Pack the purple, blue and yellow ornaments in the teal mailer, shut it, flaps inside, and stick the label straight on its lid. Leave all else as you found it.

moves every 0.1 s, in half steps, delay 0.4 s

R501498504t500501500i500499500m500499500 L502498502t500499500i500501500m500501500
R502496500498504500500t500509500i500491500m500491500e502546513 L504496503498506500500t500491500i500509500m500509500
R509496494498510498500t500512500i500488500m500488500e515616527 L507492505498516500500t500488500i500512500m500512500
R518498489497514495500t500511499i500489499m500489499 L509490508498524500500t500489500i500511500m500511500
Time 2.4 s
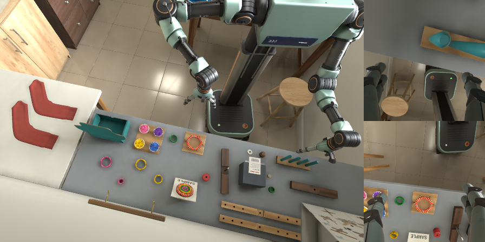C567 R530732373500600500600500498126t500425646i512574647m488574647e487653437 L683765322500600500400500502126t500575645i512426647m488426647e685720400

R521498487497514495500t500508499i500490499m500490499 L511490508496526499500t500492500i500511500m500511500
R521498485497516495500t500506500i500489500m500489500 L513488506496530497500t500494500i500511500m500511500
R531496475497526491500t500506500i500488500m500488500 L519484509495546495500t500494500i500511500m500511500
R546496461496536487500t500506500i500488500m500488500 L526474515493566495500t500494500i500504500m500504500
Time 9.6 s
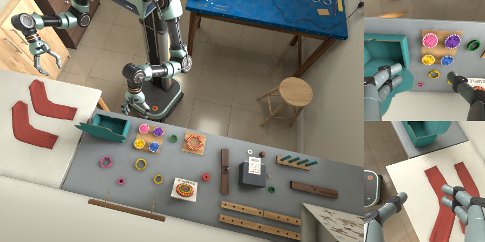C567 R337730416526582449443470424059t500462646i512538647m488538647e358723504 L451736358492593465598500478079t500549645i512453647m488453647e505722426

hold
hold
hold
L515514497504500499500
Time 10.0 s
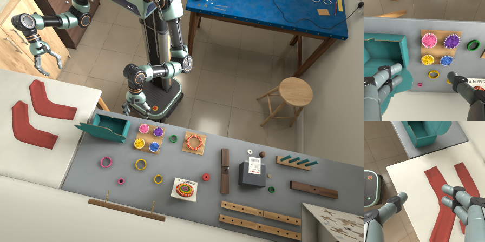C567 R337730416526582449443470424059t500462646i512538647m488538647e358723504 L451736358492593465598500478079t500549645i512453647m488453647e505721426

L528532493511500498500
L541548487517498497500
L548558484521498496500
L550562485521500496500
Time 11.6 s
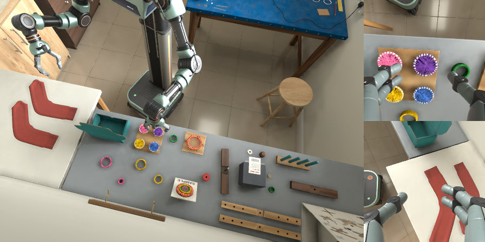C567 R337730416526582449443470424059t500462646i512538647m488538647e358723504 L475767351499600500598501480079t500549645i512453647m488453647e516714419

L498518502t500495500
L498538500i500504500m500504500
L498546500t500497500i500505500m500505500
L500544502t500495500
L502530502i500505500m500505500
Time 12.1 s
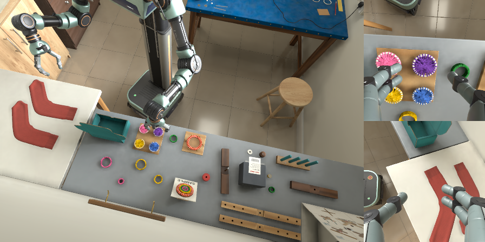C567 R337730416526582449443470424059t500462646i512538647m488538647e358723504 L475767351500600500598500480079t500549645i512453647m488453647e515714419

L501518504t500495500i500505500m500505500
Lt500495500i500505500m500505500
L500500502t500495500i500505500m500505500
Lt500495500i500505500m500505500
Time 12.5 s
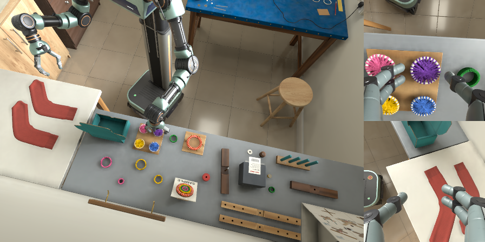C567 R337730416526582449443470424059t500462646i512538647m488538647e358723504 L474776350500600500598500480067t500543645i512459647m488459647e512716421

Lt500499500i500505499m500505499
Lt500499500i500501500m500501500
Lt500495499i500503499m500503499
Lt500490498i500505499m500505499
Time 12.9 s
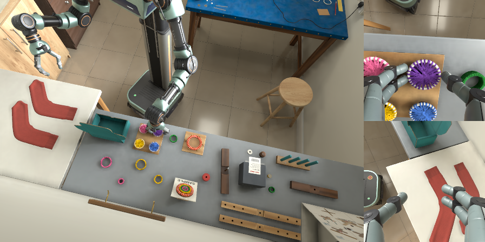C567 R337730416526582449443470424059t500462646i512538647m488538647e358723504 L475779350500600500598500480056t500537645i512464647m488464647e511717421

Li500506499m500506499
Lt500490499i500507499m500507499
hold
L502496502i500508499m500508499
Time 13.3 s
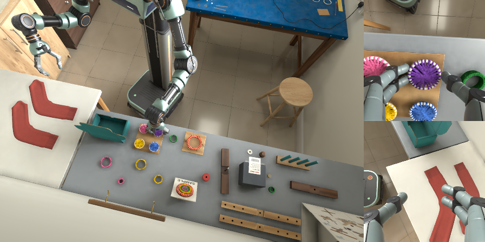C567 R337730416526582449443470424059t500462646i512538647m488538647e358723504 L474779350500600500598500480053t500536645i512466647m488466647e511717421

L502488502
L500476502
L493456503
L483440503
L450438505494500501500
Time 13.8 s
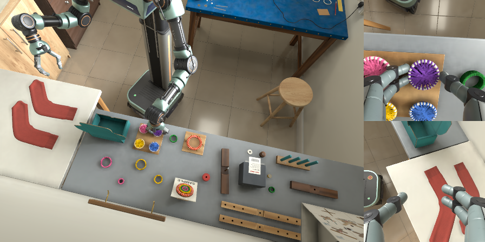C567 R337730416526582449443470424059t500462646i512538647m488538647e358723504 L474778350500600500598500480049t500533645i512467646m488468646e511717421

L415444507489500502500t500491498i500507499m500507499
L395452510487498504500
L387456508487498504500
L387470506487500502500
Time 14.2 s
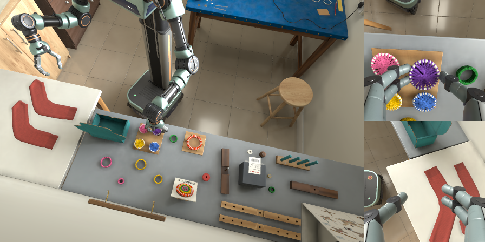C567 R337730416526582449443470424059t500462646i512538647m488538647e358723504 L474772350500600500598500480047t500533645i512469646m488469646e512716420

L384480503487500502500
L382490501491500503500
L384496500496500501500
L384504502
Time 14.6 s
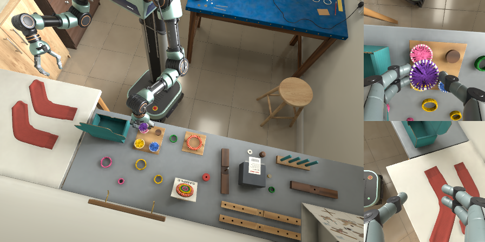C567 R337730416526582449443470424059t500462646i512538647m488538647e358723504 L453760351498600491598500480046t500532645i512470646m488470646e497721421

L387516504
L409544506
L432568504
L463576502
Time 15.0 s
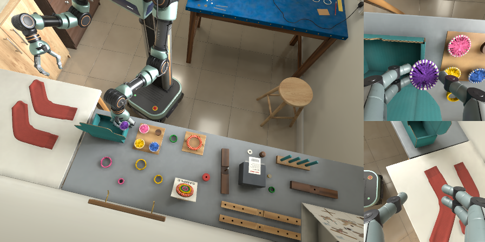C567 R337730416526582449443470424059t500462646i512538647m488538647e358723504 L428758351497599485598500480045t500532645i512470646m488470646e472721424

L488568498
L503552496
L505532497
L504516499
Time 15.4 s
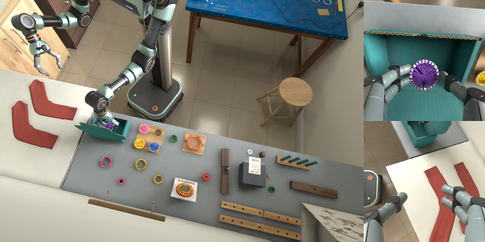C567 R337731416526582449443470424059t500462646i512538647m488538647e358723504 L408767351497599486598500480045t500532645i512470646m488470646e456716424

hold
hold
hold
hold
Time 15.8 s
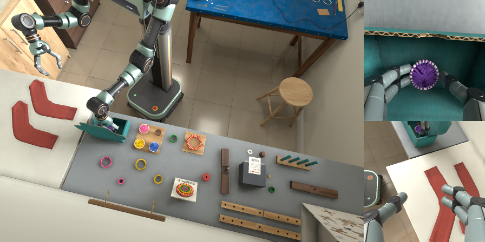C567 R337730416526582449443470424059t500462646i512538647m488538647e358723504 L406778351497599485598500480045t500532645i512470646m488470646e455716424

Lt500493499i500504499m500504499
Lt500498500i500501500m500502500
Lt500501500i500499500m500499500
Lt500502500i500498500m500498500
Lt500503500i500497500m500497500
Lt500504500i500495500m500496500
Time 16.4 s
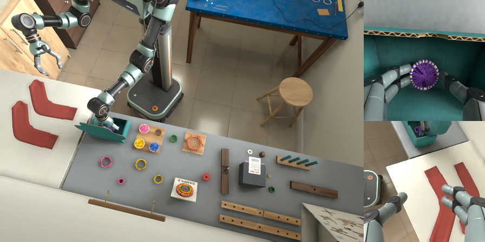C567 R337730416526582449443470424059t500462646i512538647m488538647e358723504 L406779350497599485598500480045t500532645i512470646m488470646e455716423

Lt500513500i500485500m500488500
Lt500514500i500479500m500485500
Lt500510500i500479500
Li500483500
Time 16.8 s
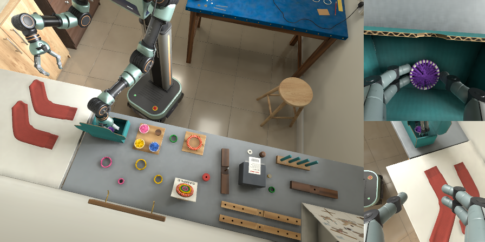C567 R337730416526582449443470424059t500462646i512538647m488538647e358723504 L406779350497599485598500480050t500535645i512469646m488467647e455716423

Li500490499
hold
L500496502i500501500
L502490502i500507501
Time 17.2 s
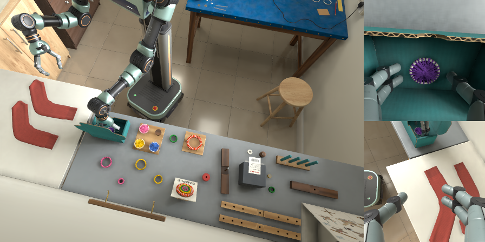C567 R337730416526582449443470424059t500462646i512538647m488538647e358723504 L406779350497599485598500480080t500549645i512449646m488454647e455716423

L502478502i500509501
L503460505
L507442507i500504500
L527422507
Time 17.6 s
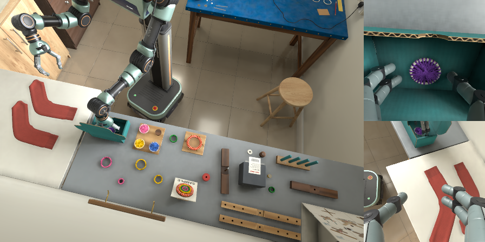C567 R337730416526582449443470424059t500462646i512538647m488538647e358723504 L406779351497599485598500480084t500549645i512443646m488452647e455716424

L556416506
L591436500
L617466495
L630488489504500499500
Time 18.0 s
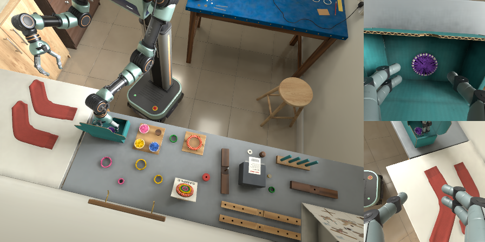C567 R337730416526582449443470424059t500462646i512538647m488538647e358723504 L407769351497599485598500480080t500549646i512451646m488452647e455716425

L629500483509500497500
L625508470511500498500
L618514456511500498500
L608522440513500496500
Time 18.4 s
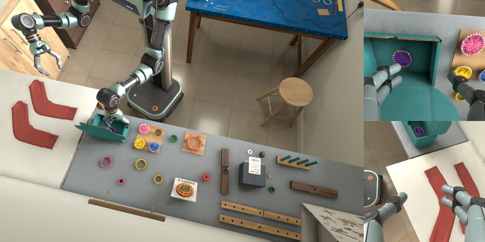C567 R337730416526582449443470423059t500462646i512538647m488538647e358723504 L427758351497599485598500480080t500549646i512452646m488452647e468721425

L598528428511500496500
L576524437509500497500
L560518450506500499500
L541512467504500499500
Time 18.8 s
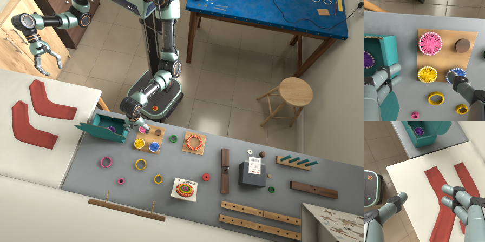C567 R337730416526582449443470424059t500462646i512538647m488538647e358723504 L452761344498600492598500480080t500549646i512452646m488452647e491719417

L528508479
L514502490
hold
hold
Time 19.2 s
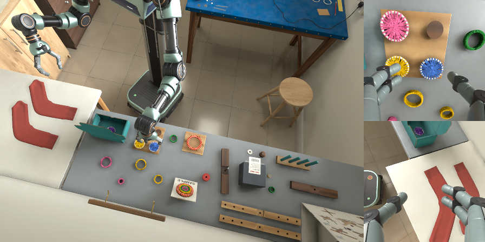C567 R337730416526582449443470424059t500462646i512538647m488538647e358723504 L468766331499600499598500480080t500549646i512452646m488452647e497711407

hold
hold
hold
L499498504
hold
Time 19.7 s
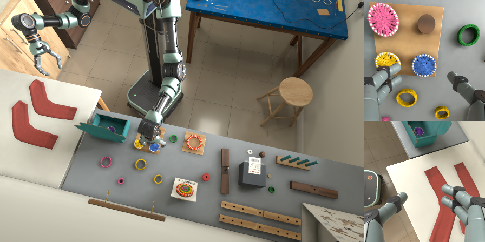C567 R337730416526582449443470424059t500462646i512538647m488538647e358723504 L471767329500600500598500480080t500549646i512452646m488452647e497709404

hold
L500496502
hold
L500500502t500497500i500505500m500504500
L498518502t500496500m500505500
L496538499i500506500m500505500
L498546500t500497500i500505500m500505500
L500540500i500505500m500505500
L502530502t500498500i500505500m500505500
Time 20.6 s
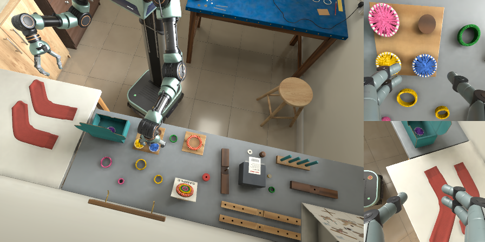C567 R337730416526582449443470424059t500462646i512538647m488538647e358723504 L470767329500600499598500480080t500549646i512452646m488452647e496709405

L501518504500500500500t500495500i500505500m500505500
Li500505500m500505500
L500498502t500495500i500505500m500505500
Lt500495500i500505500m500505500
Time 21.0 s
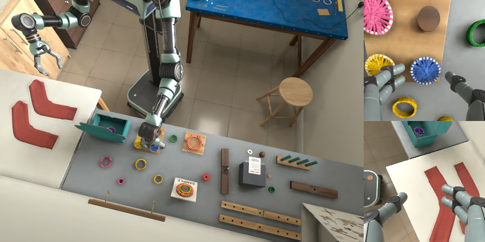C567 R337730416526582449443470424059t500462646i512538647m488538647e358723504 L470776328500600500598500480069t500545645i512459646m488459647e493709404

Lt500495500i500505500m500505500
Lt500495500i500505500m500505500
Lt500499500i500501500m500501500
Lt500496499i500502499m500502499
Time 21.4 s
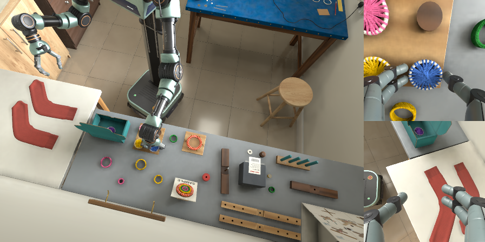C567 R337730416526582449443470424059t500462646i512538647m488538647e358723504 L470779328500600500598500480059t500541646i512464646m488464647e492709404

Lt500492499i500505499m500505499
Lt500490498i500506499m500507499
Li500506499
Lt500491499i500508499m500508499
L502488502
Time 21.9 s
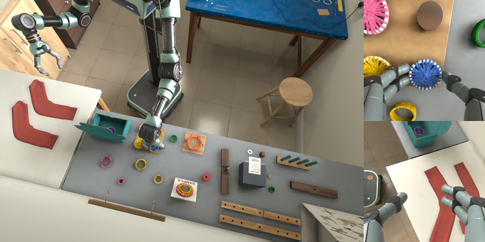C567 R337730416526582449443470424059t500462646i512538647m488538647e358723504 L470779328500600500598500480052t500537645i512467646m488468646e492709404

L499476504
L495456507
L487442514498500500500
L459440535494500501500
